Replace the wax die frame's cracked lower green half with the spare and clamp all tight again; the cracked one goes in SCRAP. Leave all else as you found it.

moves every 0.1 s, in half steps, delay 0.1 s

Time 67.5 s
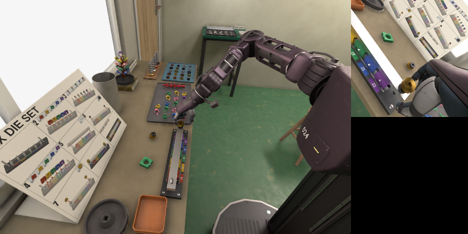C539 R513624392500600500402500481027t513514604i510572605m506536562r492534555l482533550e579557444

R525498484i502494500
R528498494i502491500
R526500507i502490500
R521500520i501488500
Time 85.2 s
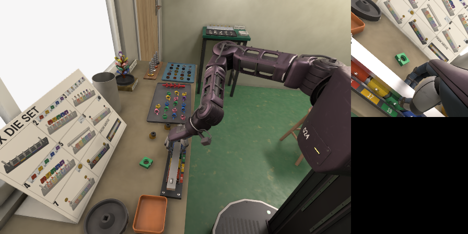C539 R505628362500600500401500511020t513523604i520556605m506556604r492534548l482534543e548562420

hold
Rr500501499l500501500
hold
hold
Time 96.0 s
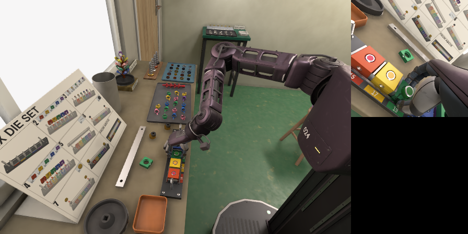C539 R505634361500600500401500511031t513517604i520561606m505562606r492534552l482533547e546563418

R501464498m500494498r500500498l500501498e502472505
R501456494500496500500e504466505
R498444487500486500500r499501498l500501498
R490442468500476500500
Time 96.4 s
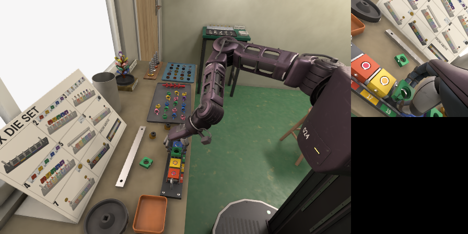C539 R505625361500600500400500508031t513517604i520561606m505561605r492534549l482534545e547556419

R482452441500470500500
R472468413500466500500e466478448
R463484395500466500500i500492498r500501499l500501499e455486427
R459494385500466500500e454494417
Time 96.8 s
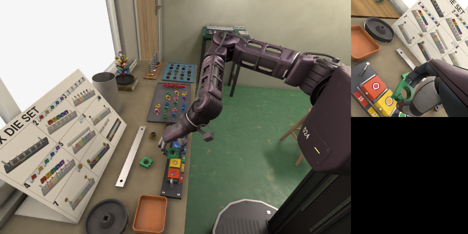C539 R501619349500600500401500489031t513517604i520561606m505561605r491534548l482534544e544552415

R459496381500466500500e456502411
R459498381499464502500e462508410
R459500381499464502500e468508406
R462514392499464502500e474520412
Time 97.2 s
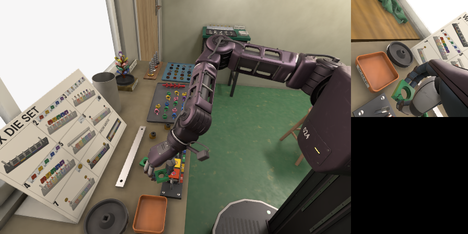C539 R491618324500600500407500463031t513517604i520560605m505561605r491535547l482535543e534551393

R470536407500464500500e482530423
R478552434499466502500
R489560465499472502500
R496550486499482502500
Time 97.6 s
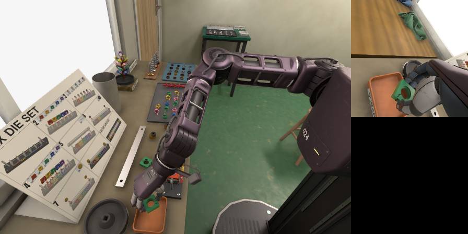C539 R487625310500600501416500445031t513517604i520560605m505561605r491535547l482535543e531556382

hold
hold
hold
R500500500
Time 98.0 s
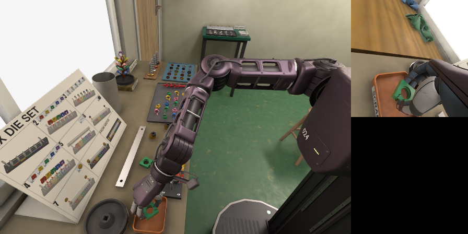C539 R486630309500600500419500441031t513517604i520560605m505561605r491535547l482535543e531561380

hold
R502512501
R505530503
R505540503
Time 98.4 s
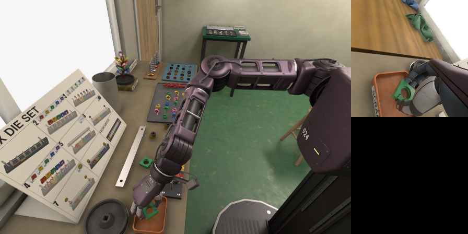C539 R486633309500600500419500441031t513517604i520560605m505561605r491535547l482535543e531563380

R504530502
R503516499t500507499i499497499m500497499
R503504499500502500500t500501500i500499500m500499500
Rt500498500i500502500m500502500
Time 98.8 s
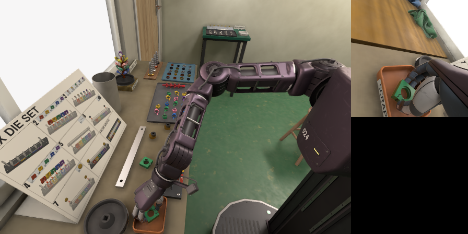C539 R487637310500600500419500441032t512516605i520561605m505561605r491535547l482535543e531566380

Rt500496500i500504500m500505500
Ri500504500
hold
Rm500502500
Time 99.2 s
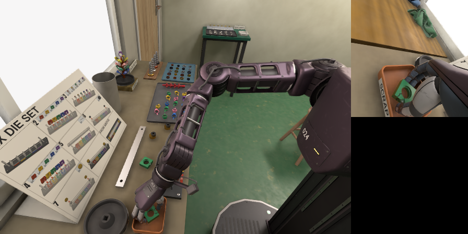C539 R487637310500600500419500442040t512512605i520565605m505565605r491535547l482535543e531566380

R501498498m500502500
R501490498
R500480500500502500500t500499500i500503500m500504500r500500501l500500501
R500466509500518500500m500502500r500499503l500498502e498474504
R498458521500536500500i500502500l501498505
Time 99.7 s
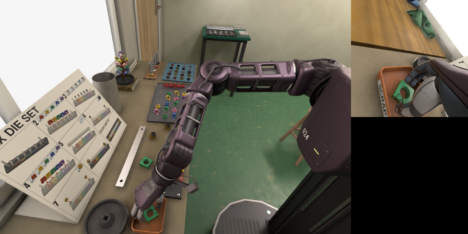C539 R487635310500600500418500443043t512512605i520567605m505568605r492535548l482535544e531565380

R492466545500550500500m500499500r500499506l500499503
R488484570500554500500
R484500591500558500500l500500501
R482506599500562500500r500500502e508504540
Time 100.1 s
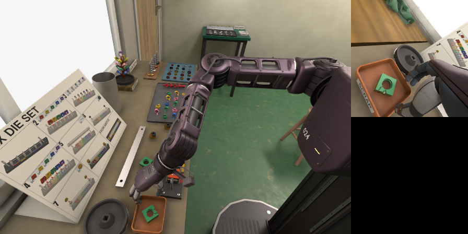C539 R484630323500600500403500477044t512511605i520568605m505568605r492534554l481534547e532562387

R481508601502564501500l500500501e511502540
R480508602502564501500l500500501e508502531
R483508602502562501500l500500501
R483508597500560500500l501499502
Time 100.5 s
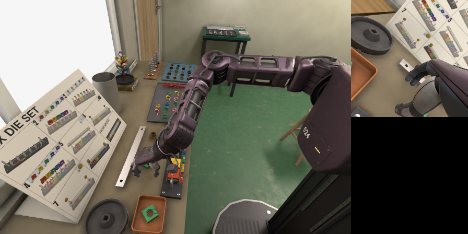C539 R480631343500600500402500519044t512511605i520568605m505567605r492534555l481533549e534562394

R486504578500550500500l501500501
R491504556501536498500e503494508
R496502529503520499500e500486500
Rl500500501
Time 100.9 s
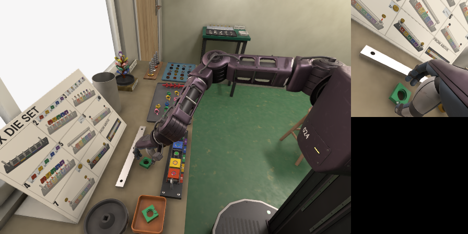C539 R478632356500600500411501545044t512511605i520568605m505567605r492534555l482533550e535562397

R501498498
hold
hold
R501520498
R499538497t500505500i500495500m500495500
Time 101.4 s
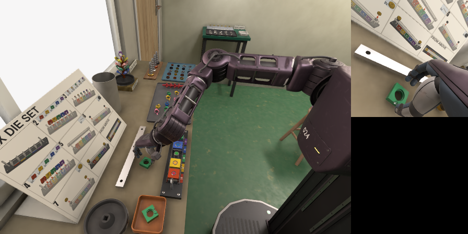C539 R477633356500600500411500545044t512511605i520568605m505567605r492534555l482533550e535562396

R499534497
R501514498499498502500t500505500i500495500m500495500
Rt500505500i500495500m500495500
R504498497500500500500i500495500m500495500
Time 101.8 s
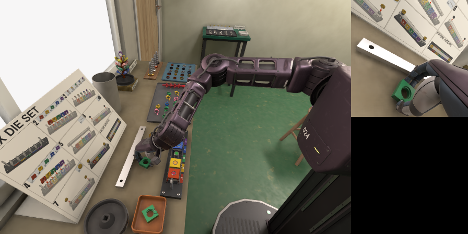C539 R477638356500600500411500545034t512515605i520563605m505562605r492534555l482533550e535566396

Rt500502500i499499500m500499500
Rt501507498i499498499m500498499r500500499l500500499
Rt501512497i499496499m500496498r500500497l500500498
Rt501513497i500494499m500495498
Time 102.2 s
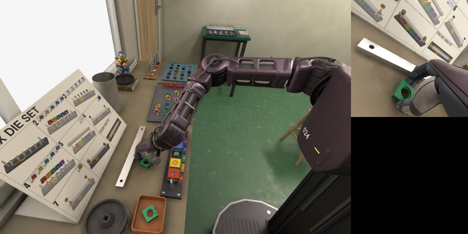C539 R477638356500600500411500545032t513517604i520562605m505561605r492534554l482533549e535566396

Ri500493499m500494498l501500498
Rr500500498l501500498
Rr500500498
R501494498r500500498l500500498
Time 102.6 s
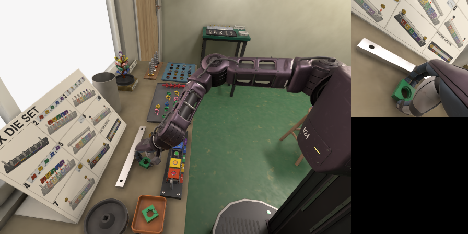C539 R477638355500600500411500545031t513517604i520561605m506561605r492533552l483533547e535566396

R503488499
R512474502500494500500r500500498l500500498
R527462505500486500500
R552458509500480500500
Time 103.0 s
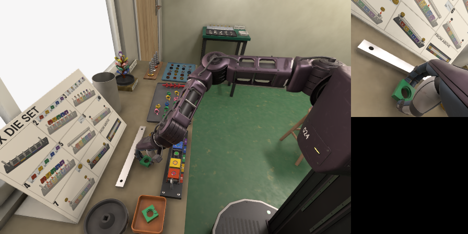C539 R479634356500600500409500541031t513517604i520561605m506561605r492533549l482533545e536563399

R574462514500476500500r500501499l500501498e525464563
R588466517500474500500
R593468517500474500500
R585474515500476500500r500501499l500501499e538474561
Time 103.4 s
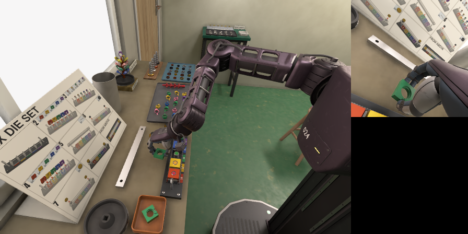C539 R492628359500600500404500528031t513517604i520561605m506561605r492534548l482534543e540558408

R570486512501478498500e529480543
R545506508501482498500
R525520504501486498500
R512522499r499501499
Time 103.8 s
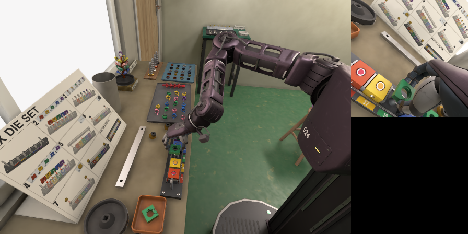C539 R505627362500600500401500513031t513517604i520561605m506561605r492535548l482535543e546555418

R505508498500496500500
R501500498
hold
hold
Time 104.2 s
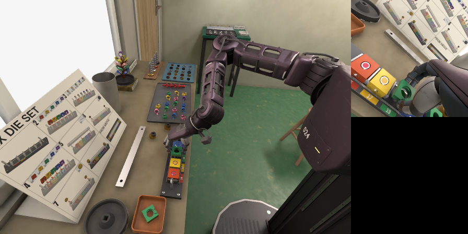C539 R505628362500600500401500511031t513517604i520561605m506561605r491536547l482535542e546556419

R502500496
R502502496500498500500
R504506497
R503510499
R501512498
